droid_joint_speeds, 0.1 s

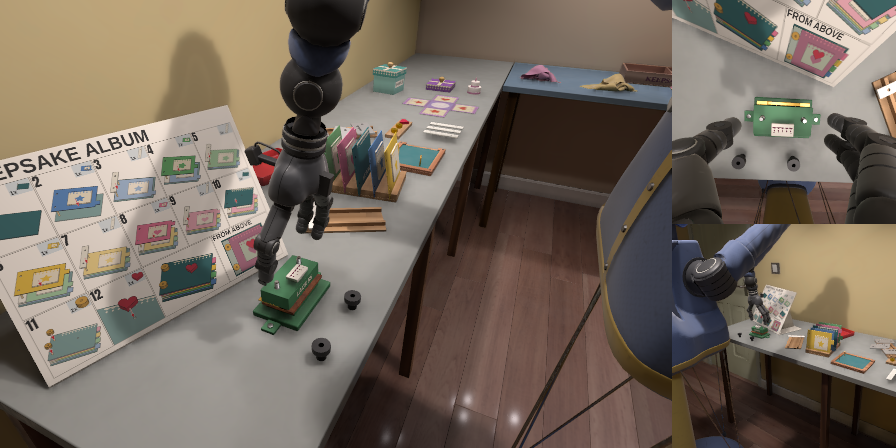R joints 123 3 -126 122 -50 3 -68, 602 81 113, 17 -1 -98, 0 -100 1, 113, tips 0 -69 177, 15 67 179, -15 68 178. Torso joints 661. Base. Camera 303 552 509, 36 -77 -54, -90 -43 1

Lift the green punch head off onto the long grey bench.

[-0.10, -0.02, -0.05, -0.03, 0.02, -0.09, -0.05, 0.25, 0.000, 0.000, 0.000, 0.000, 0.000, 0.000, 0.000, 0.000, 0.000, 0.001, 0.000, 0.000, 0.00]
